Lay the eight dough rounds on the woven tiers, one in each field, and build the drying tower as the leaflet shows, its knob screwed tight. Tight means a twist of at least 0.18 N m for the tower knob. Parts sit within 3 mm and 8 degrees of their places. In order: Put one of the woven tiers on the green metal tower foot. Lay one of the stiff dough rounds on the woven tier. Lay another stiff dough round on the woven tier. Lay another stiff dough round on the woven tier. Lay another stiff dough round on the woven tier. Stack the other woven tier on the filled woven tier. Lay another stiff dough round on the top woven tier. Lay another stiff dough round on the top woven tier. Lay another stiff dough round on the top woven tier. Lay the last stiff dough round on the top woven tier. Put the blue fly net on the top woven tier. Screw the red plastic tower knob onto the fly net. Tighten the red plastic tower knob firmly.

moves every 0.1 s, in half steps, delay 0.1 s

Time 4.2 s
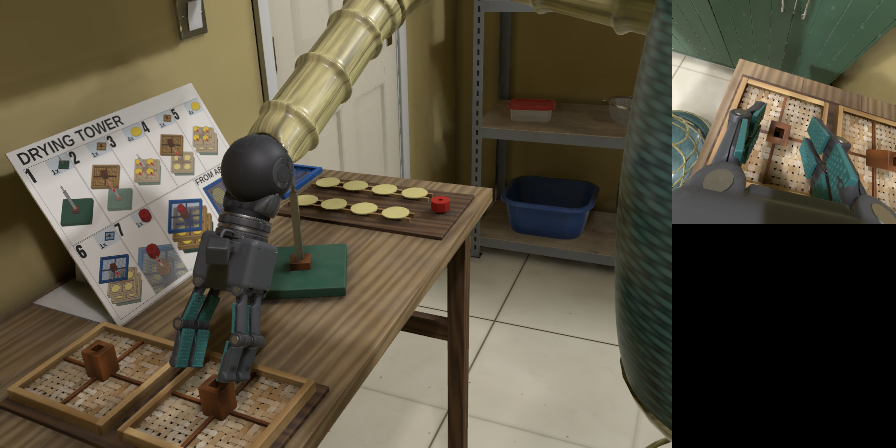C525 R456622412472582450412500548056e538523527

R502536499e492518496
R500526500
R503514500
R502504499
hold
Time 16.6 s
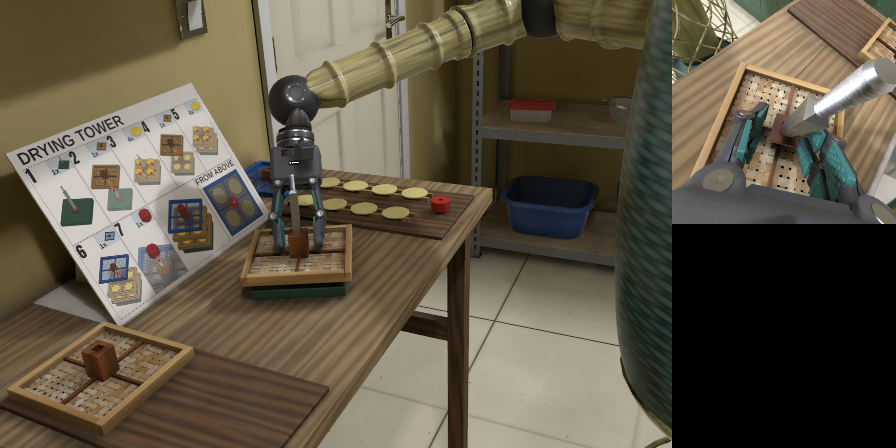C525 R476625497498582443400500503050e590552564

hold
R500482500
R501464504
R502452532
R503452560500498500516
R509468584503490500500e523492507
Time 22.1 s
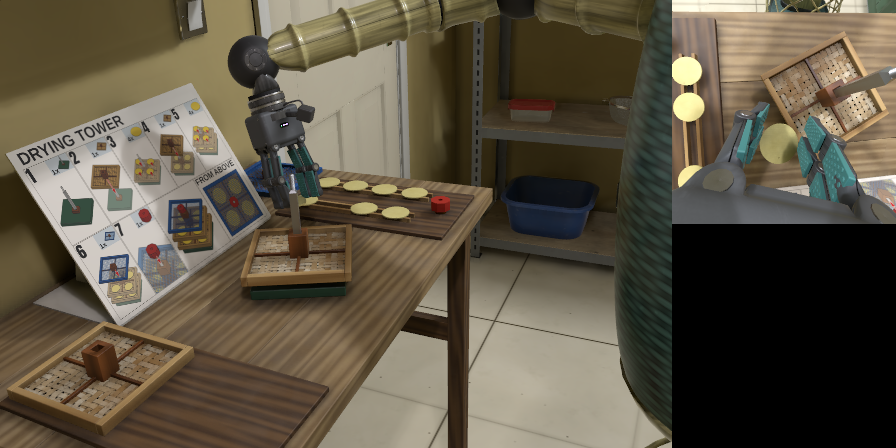C525 R474615518523594475427500432049e576541558

R479528433e463514481
R488536461e479514489
R496528485e492516496
R500512497e500508500
R500504500
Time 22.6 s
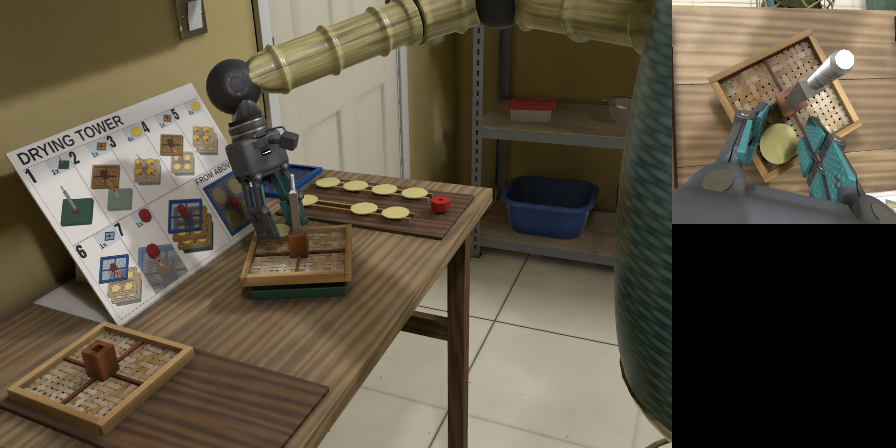C525 R469621503524594476428500431049e567544553

hold
hold
hold
R500508500
R500518500
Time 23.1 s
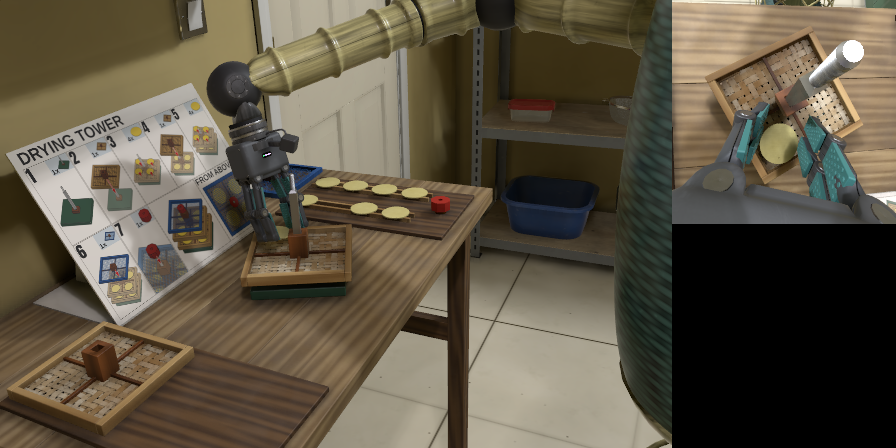C525 R469622503524594475428500431049e567544554

R500520500
R500516500500500500507
R500508500
hold
R500500500
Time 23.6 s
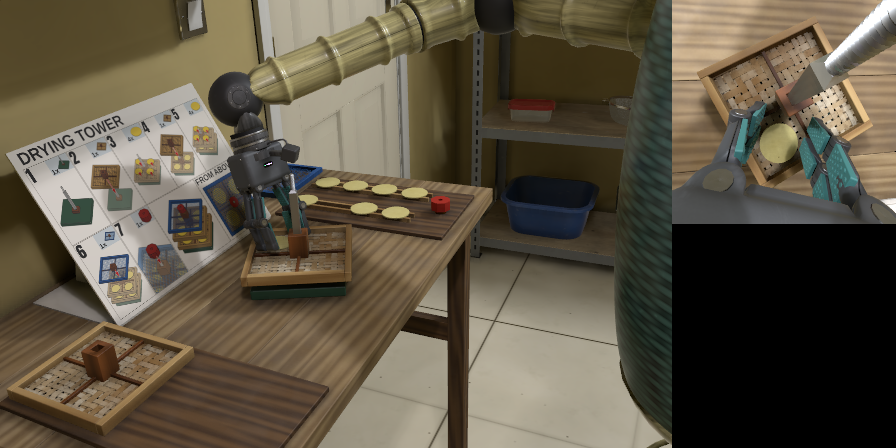C525 R469626503524594475428500431056e567546553

hold
hold
R500482500
R501464504e508486504
R508452530e521484511
R518454557501500502510
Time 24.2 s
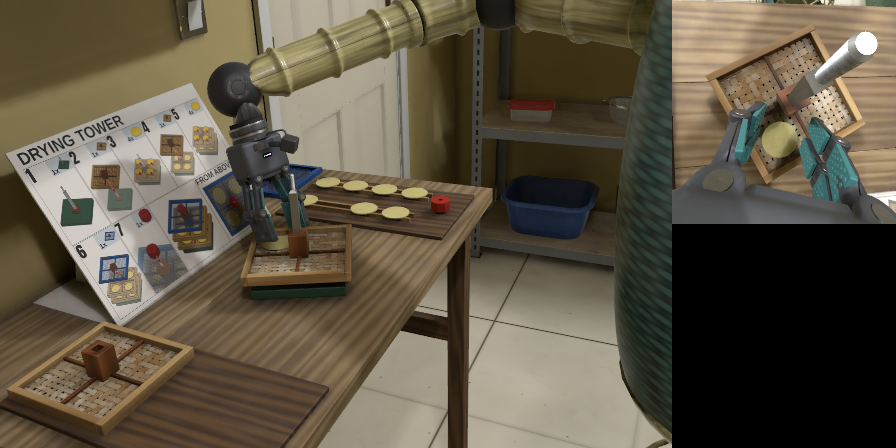C525 R469621504523594475428500431056e568544554

R531468580506498508500
R541488587513498513500e571480534
R550500582520496520500e586484537
R554508577524496525500e596484537
R554510574525496526500e598484533
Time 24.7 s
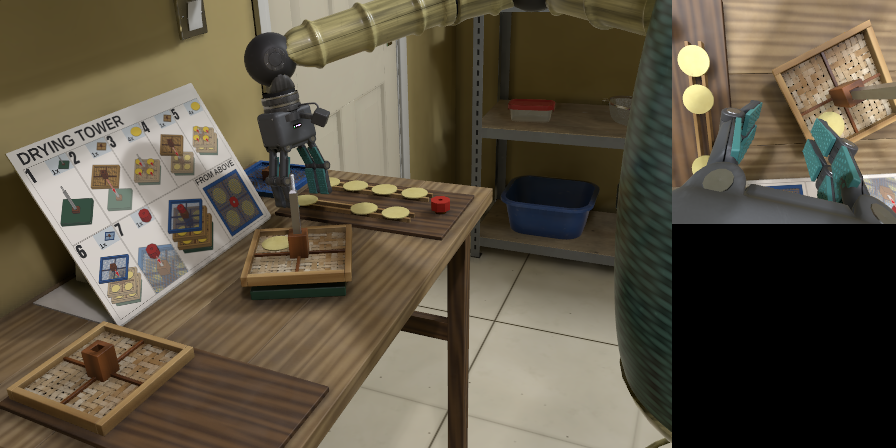C525 R479616525512598487429499429066e584539561

R556514573526496528500e604494531
R556516570528494527500e603500527
R559518571527494525500e608502523
R555522566525496526500e601506516
R549524561524496525500e593516512
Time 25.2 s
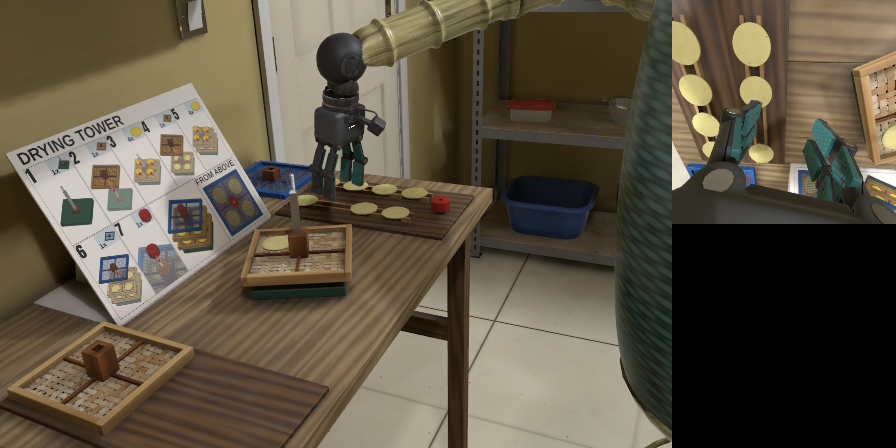C525 R494621545487599510433499426066e612537569

R537530542519496518500
R523530523513498513500
R509522508508500507500
R501510502
hold
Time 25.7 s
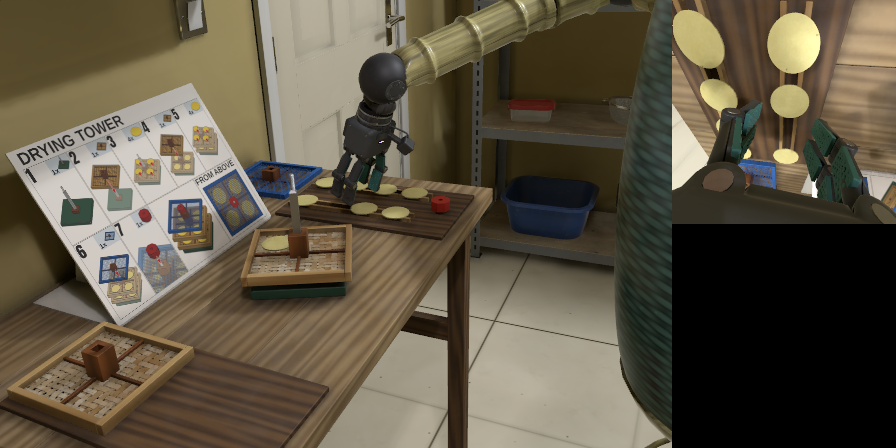C525 R501627553474594522434500425066e628541571

hold
R500500500
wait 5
R499500498
hold
hold
hold
R500512497
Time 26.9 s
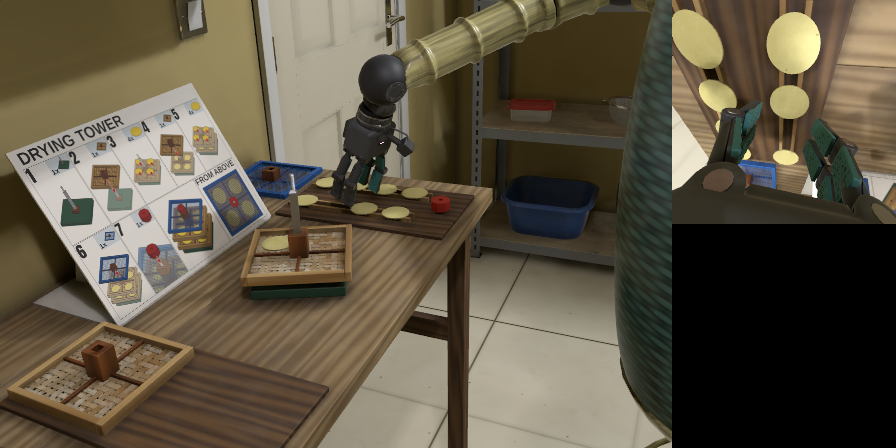C525 R501628553474594522434500425066e627541571

R500524497500498500500
R502526499
R502520499
R502512499
hold
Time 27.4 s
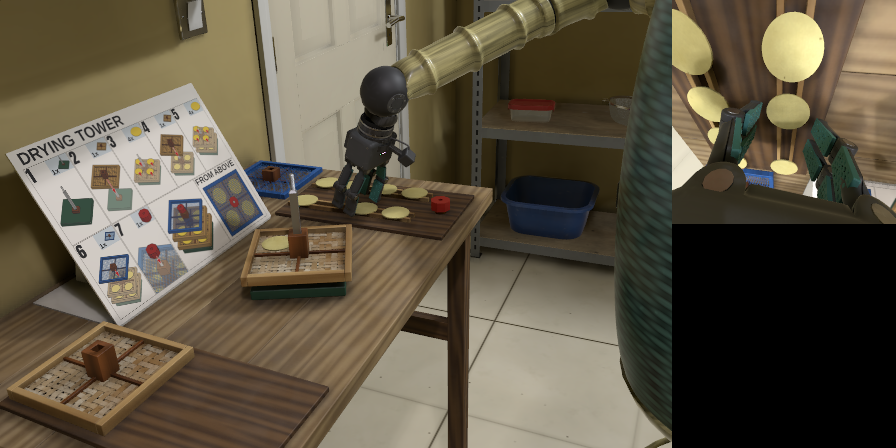C525 R501633553474594522435500424066e627543571

hold
R499498498500500500483
hold
hold
R500498500
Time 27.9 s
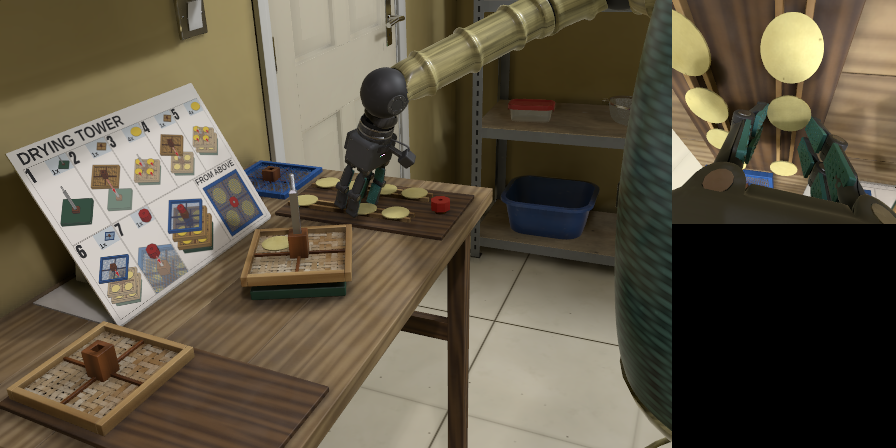C525 R501633553474594522435500424051e626543571

hold
hold
hold
hold
R500482500e508500501
R498464494e504494499
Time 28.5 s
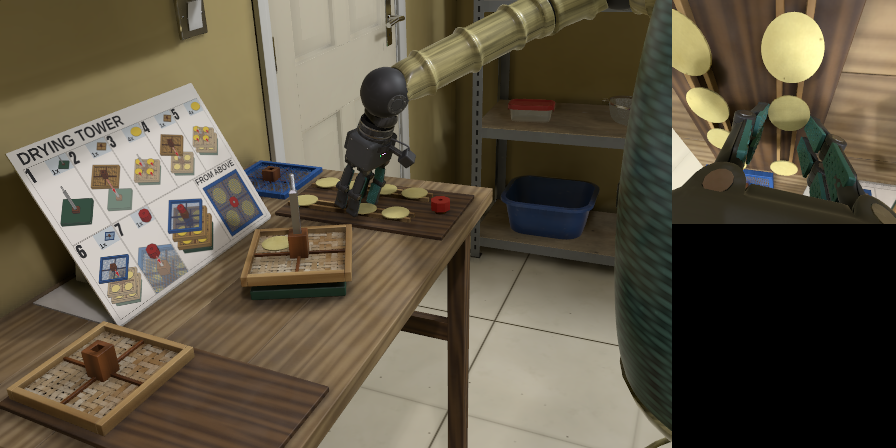C525 R501633553474594522435500424050e627543571

R497454467500502500500
R494454436500504500500
R491460416e470480497
R493472402500504500500e459486496
R492480398e451490495
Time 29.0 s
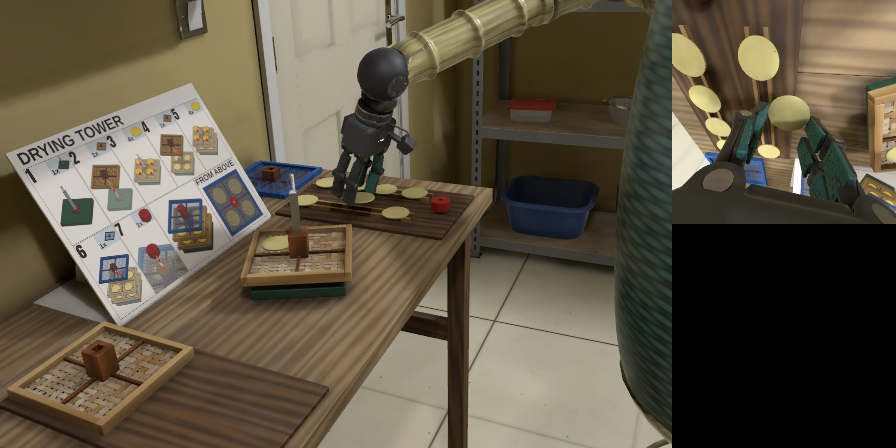C525 R500622539474594523433500426049e624539571

R492482398500504500500e444490493
R492480398e440490491
R492480398500504500500e436488489
R489480397e427484483
R488482399499504498500e421486480
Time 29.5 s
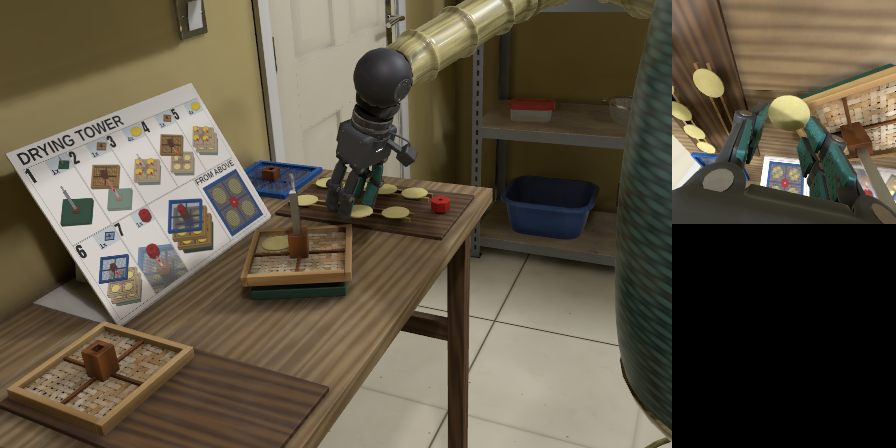C525 R499617512475594524430500428049e609536568

R479484400e417488478
R467490407498504501500e410492471
R445504431e410498468
R432518457500502500500e418510469
R444530480500502500500e443518478
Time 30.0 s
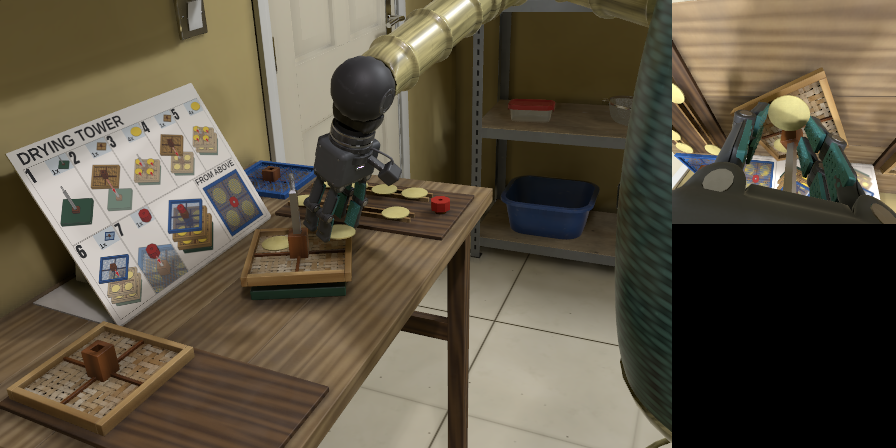C525 R489615489476594525428500431049e586533561

R468534492e469524489
R489524499
R497512500
hold
R502502499
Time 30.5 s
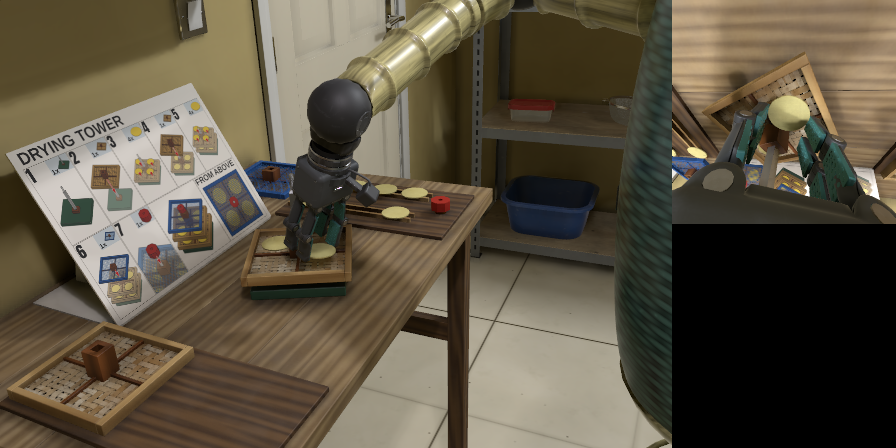C525 R483621487476594525427500431049e577537558

hold
hold
hold
hold
R502510503
R505520506
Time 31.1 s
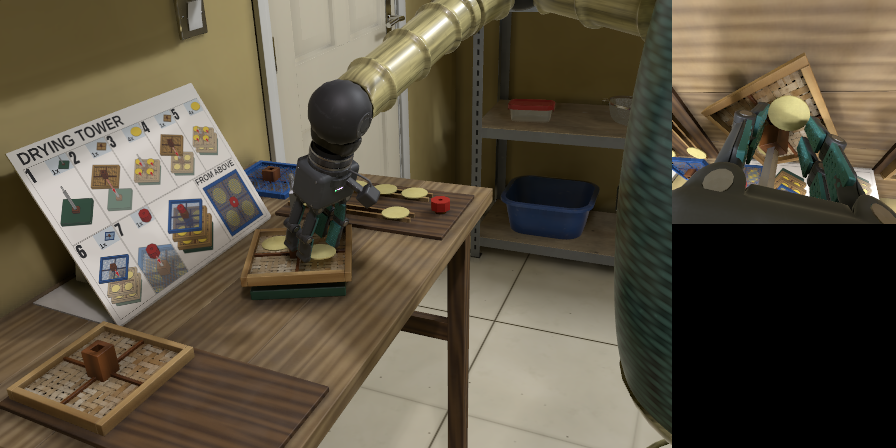C525 R483621487476594525428500431049e577537558

R504522505
R500518500500500500507
R500510497
hold
hold
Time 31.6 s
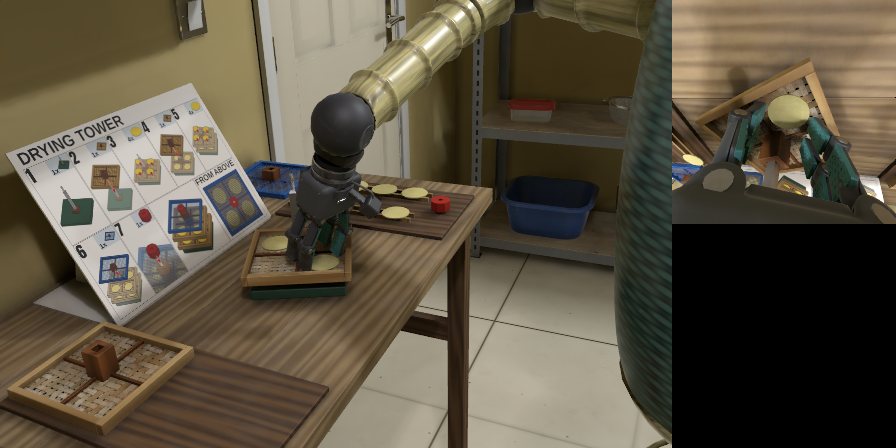C525 R484626488476594525427500431056e577539558

hold
hold
R500482500e504498502
R504464499e511486504
R522450493498502497500e516474505
R542450493494502495510e535472513
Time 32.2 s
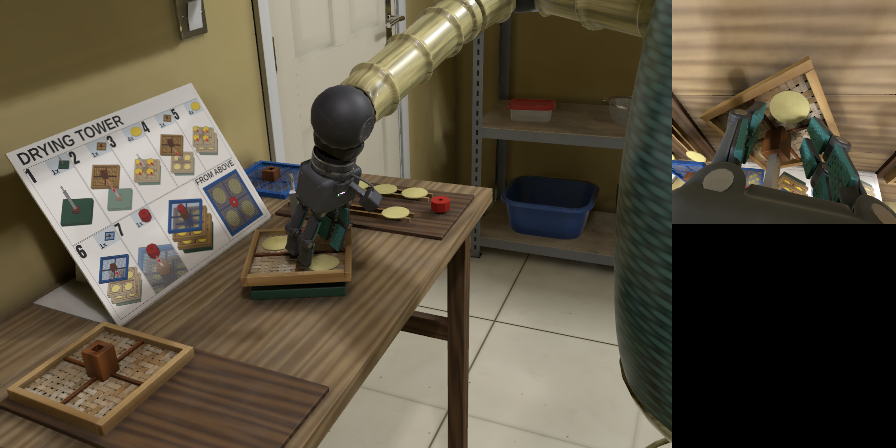C525 R484622488476594525428499431057e578538559

R556470527486504488500e569486528
R562496568478506481500e596510537
R562510594473508478500e610524539
R557514597473508478500e604520531
R556514596473506478500e597522524
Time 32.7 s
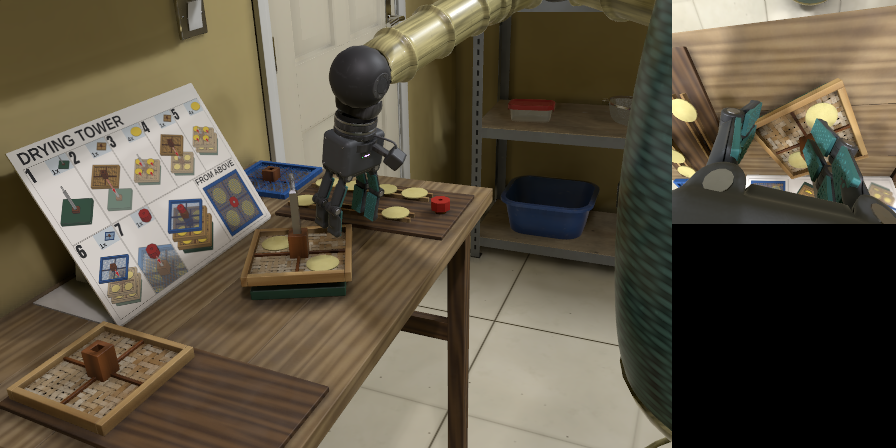C525 R498616499488599511424499434067e598537566

R556514596475506477500e587520519
R555516599475508477500e579520515
R554518597476508478500e569522511
R550518592476506478500e556522507
R546524583477506480500e538520504
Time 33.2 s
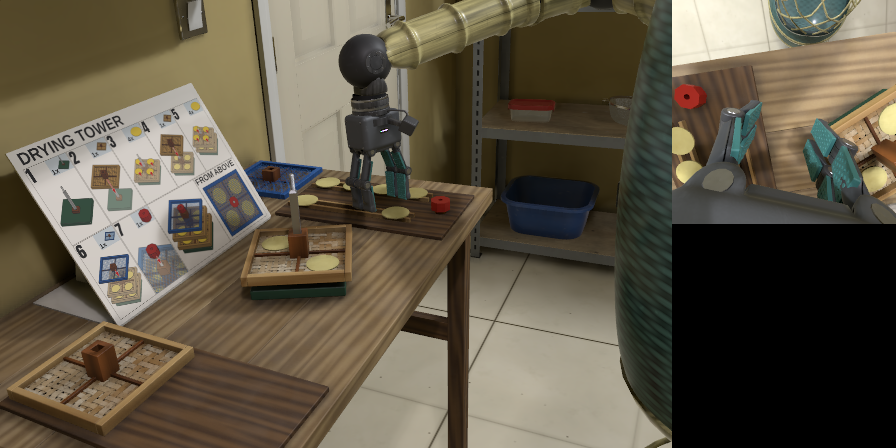C525 R513620525508599487420498440067e621542571

R536530563482506483500e521520501
R522532541487504487500e508518501
R508522517e496516501
R500508503e497504500
R500506497
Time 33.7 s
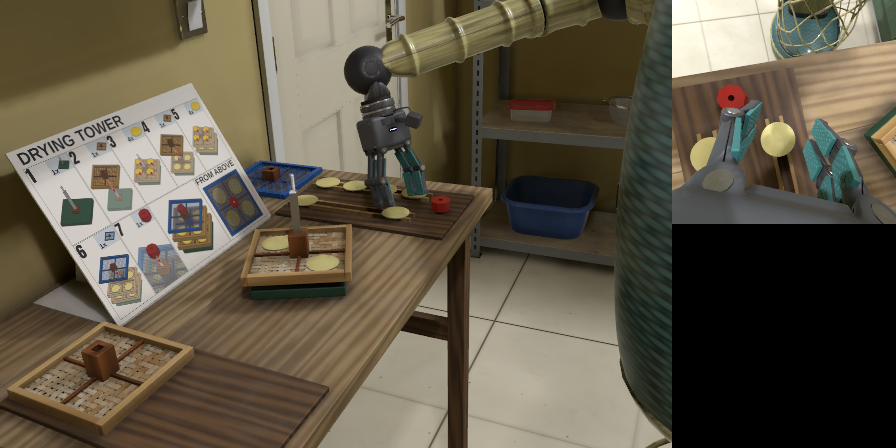C525 R521627540520594471418500443067e626548571

R502502499500500500500
R500498500
hold
hold
hold
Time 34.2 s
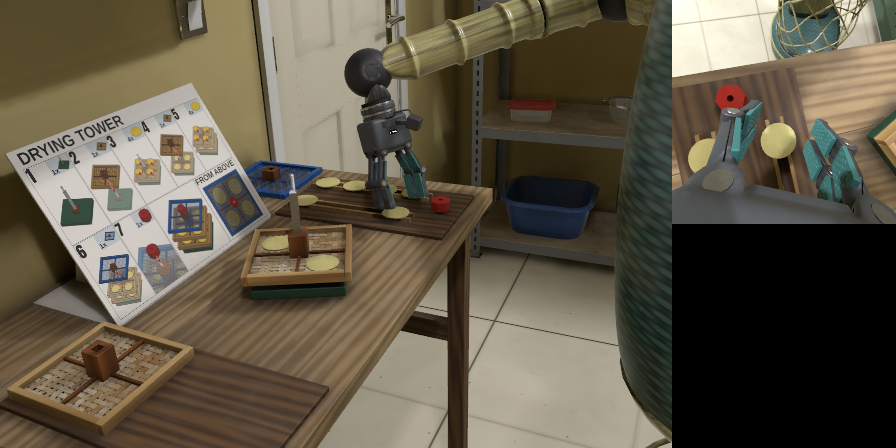C525 R521628540519594471418500443067e626548571

R499510498
R499522498
R499526498
R499520498
R500510500
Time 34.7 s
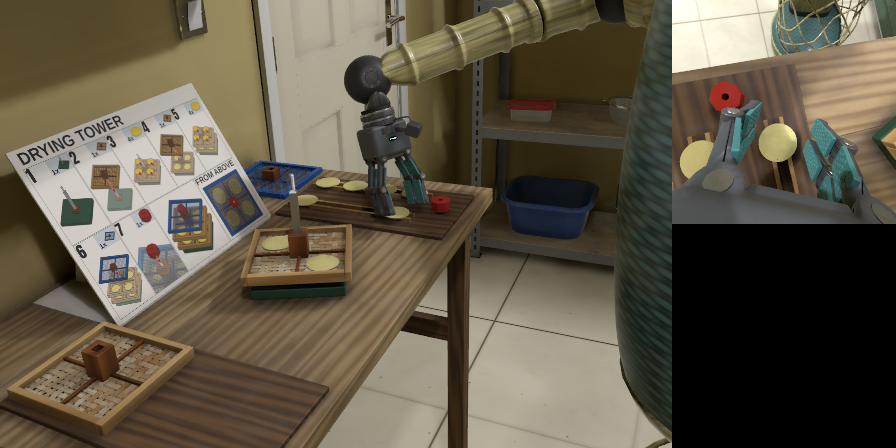C525 R521632540520594472418500443067e625549571

hold
hold
R499500498500500500483
hold
hold
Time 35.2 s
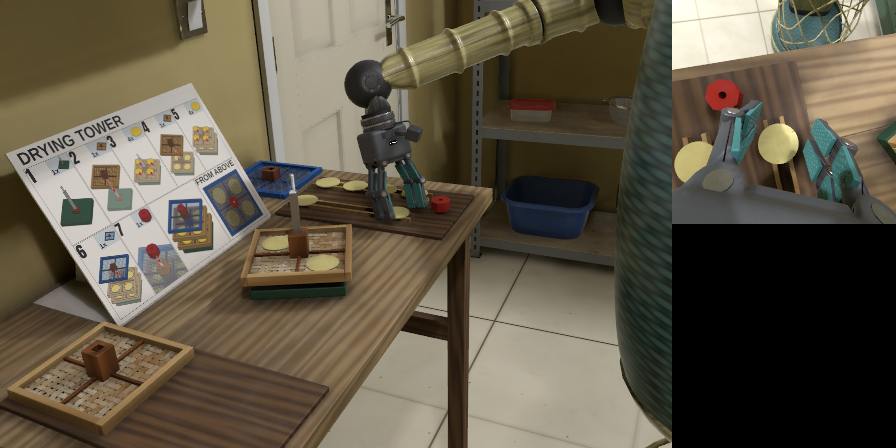C525 R520633540520594471418500443064e625549571

hold
R502498499502500499497
hold
R499500498500500500500
hold
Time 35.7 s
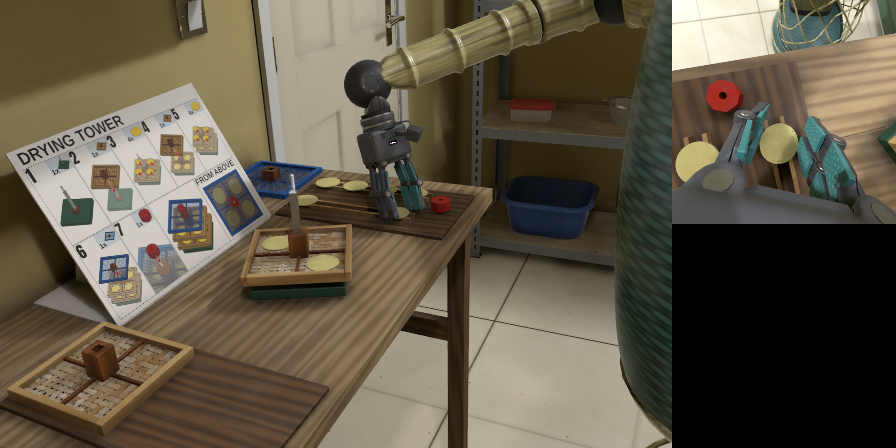C525 R521633540520594472418501443049e625549571

hold
hold
R500482500
R498466497500502500500
R490460487500514500500e506492501
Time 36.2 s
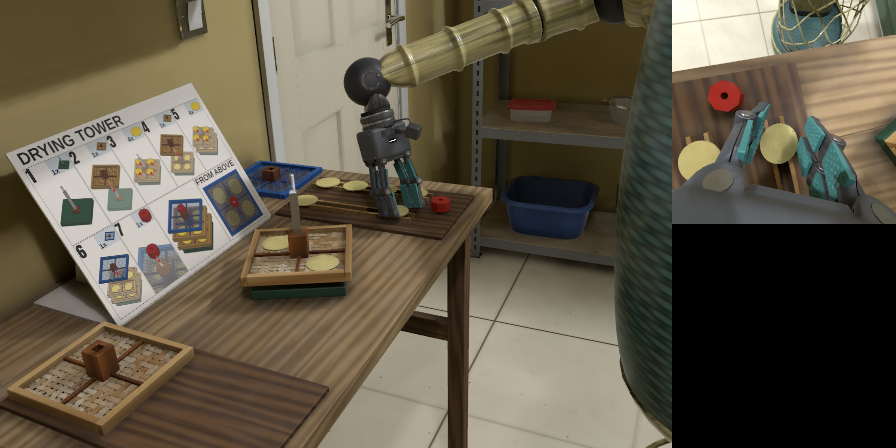C525 R520631540520594472418500443048e625549571

R481466479500526500500
R474476472500534500503
R468484464501536502500
R466486463501536502500
R465486461498538501500
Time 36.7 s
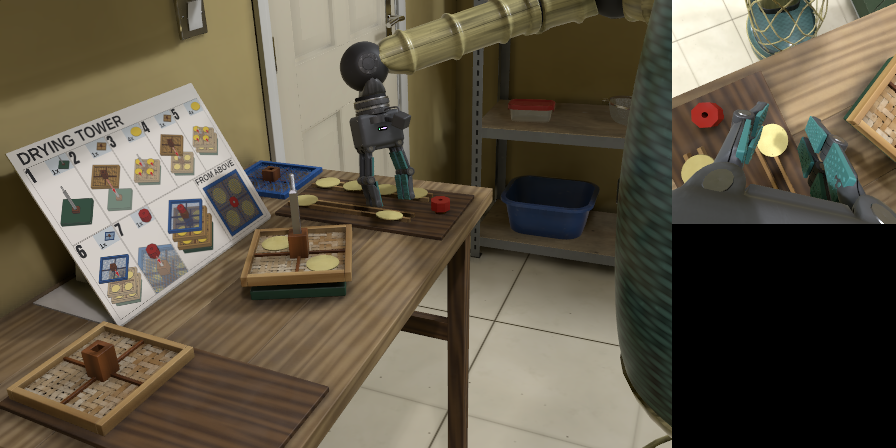C525 R514624533512594468406500467051e625546571

R464488462498538501500e486500498
R464490462500536500500e483502498
R466492463500536500500
R465488464500538503500
R465492464500538503500
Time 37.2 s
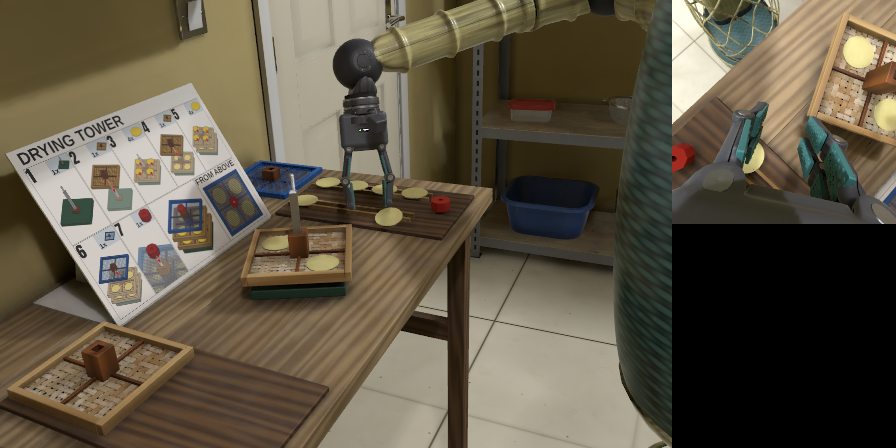C525 R505621524500594466400501501051e620545571

R465492464500536500500e484496499
R465492464500536500500
R465492464500536503500
R465492464500536503500
R465492464500536500500
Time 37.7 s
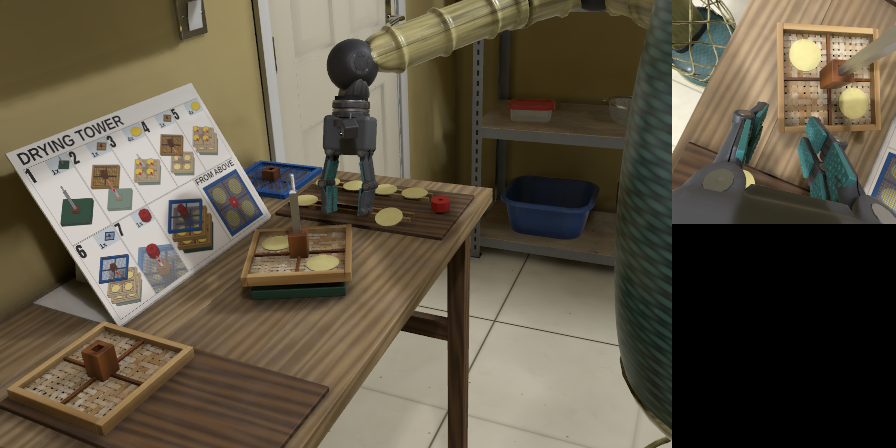C525 R496619514488594468406500535051e615543570

R464496467500538500500e474492495
R464496467500538503500e472494493
R467500467500536503500e472490493
R471504469501532502500e470492493
R479512479500526500500
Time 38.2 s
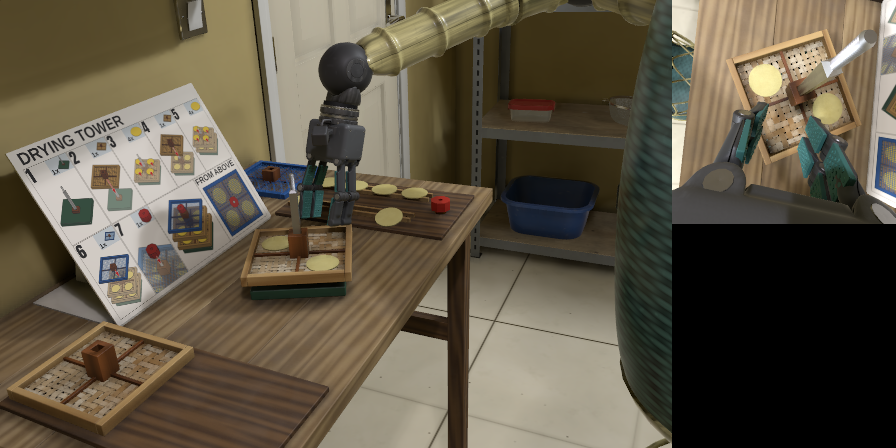C525 R487618505478594474423500564051e608539569

R487516487500518500500
R496514495500510500500
R499508498
hold
hold
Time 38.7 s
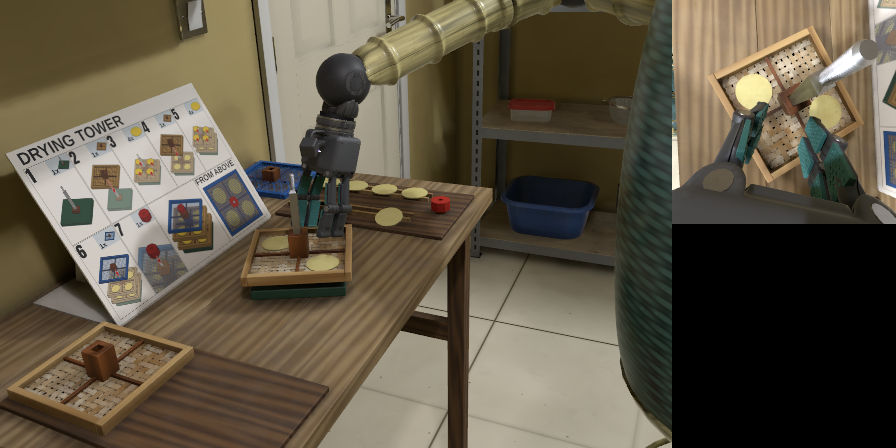C525 R484622503475594476431500573051e604539568

R500500500
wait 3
R499482498
R502466503502500499500
R522464526510494493500e516472501
R543474553521488484511e521466501
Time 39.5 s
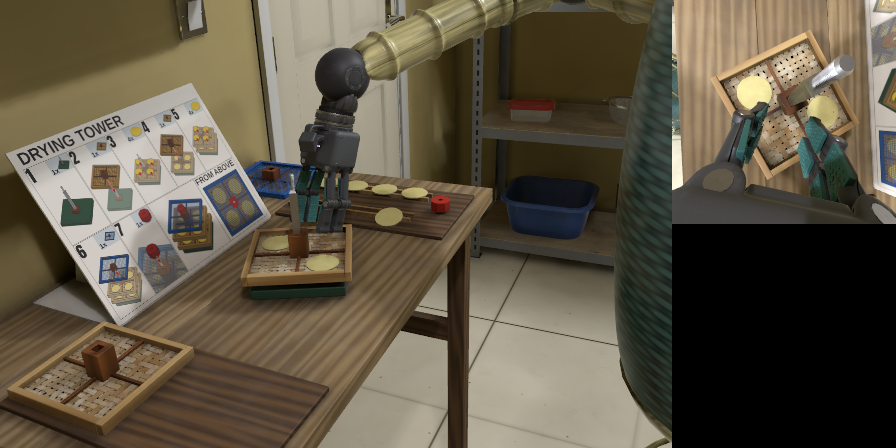C525 R484618503476594477431500573051e604537568

R555490569527484479500e517466499
R560504575529484478500e517470499
R560514575529484478500e517474499
R563514575530484477500e510474497
R562516574530484477500e512478499
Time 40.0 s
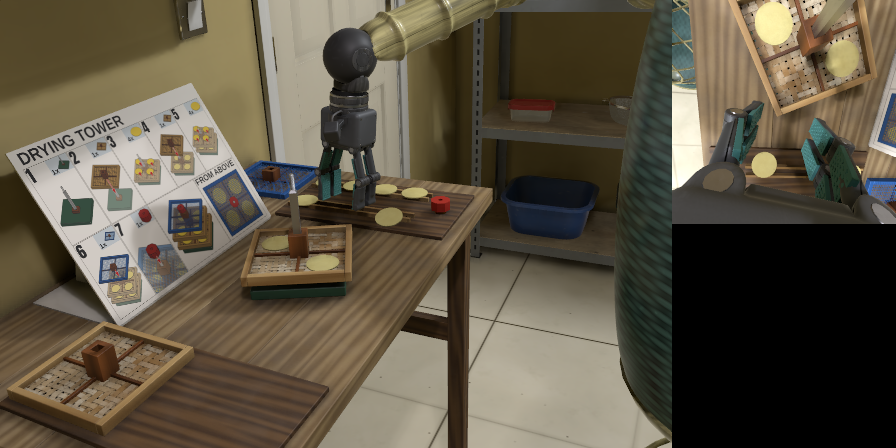C525 R498616520493600496422497562062e610530568

R559516573530484477500e509480498
R558520572530484477500e506484498
R553524565529486478500e504490499
R541532547524488482500
R523532527517490487500
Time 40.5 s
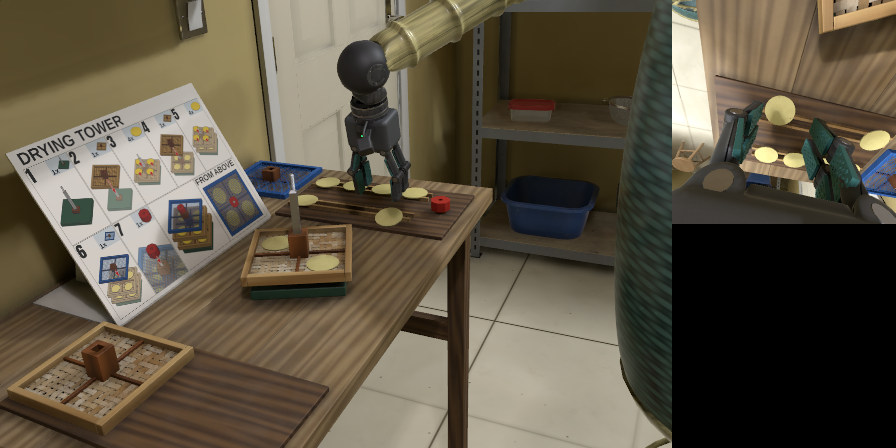C525 R514622539511597522413498550062e613526568

R509522511
R502510503
R500504500
hold
hold
